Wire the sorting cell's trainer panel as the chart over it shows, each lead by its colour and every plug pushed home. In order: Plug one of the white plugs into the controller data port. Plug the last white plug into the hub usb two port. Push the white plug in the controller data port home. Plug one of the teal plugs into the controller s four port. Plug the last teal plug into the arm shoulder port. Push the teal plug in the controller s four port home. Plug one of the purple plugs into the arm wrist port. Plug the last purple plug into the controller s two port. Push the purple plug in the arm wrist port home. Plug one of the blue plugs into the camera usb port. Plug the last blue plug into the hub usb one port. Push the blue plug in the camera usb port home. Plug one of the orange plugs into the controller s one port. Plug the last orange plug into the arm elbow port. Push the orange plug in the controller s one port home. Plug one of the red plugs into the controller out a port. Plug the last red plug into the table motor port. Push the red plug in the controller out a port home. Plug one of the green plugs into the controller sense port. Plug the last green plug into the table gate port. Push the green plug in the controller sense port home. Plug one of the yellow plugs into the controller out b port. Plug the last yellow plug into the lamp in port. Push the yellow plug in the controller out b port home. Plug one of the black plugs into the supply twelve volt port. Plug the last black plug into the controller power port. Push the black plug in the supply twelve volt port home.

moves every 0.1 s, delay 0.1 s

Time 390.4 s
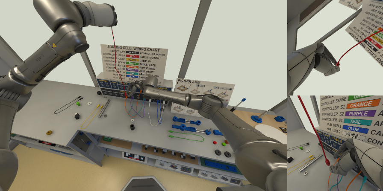C544 R468628388438577482473501596017t515527634i516574635m507547580r489544571e581592323 L459513394494504600400500494000t517460634i517438636m507451568r489453560e376559309

R495498489501499500500
R495498489501499500500
R497498492500499500500
R499499495
hold
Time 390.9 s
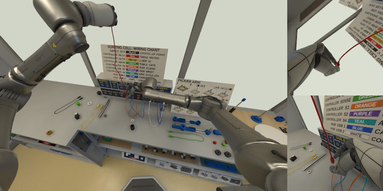C544 R465627384438576482471500596017t515527634i516574635m507547580r489544571e581593322 L459513394494504600400500494000t517460634i517438636m507451568r489453560e376559309

hold
hold
hold
R497498499500504500500t501503500i500497500
R493498499500508500500t501504500i500495500 Lt502484495i503518493
R493499498500507500500t501504500
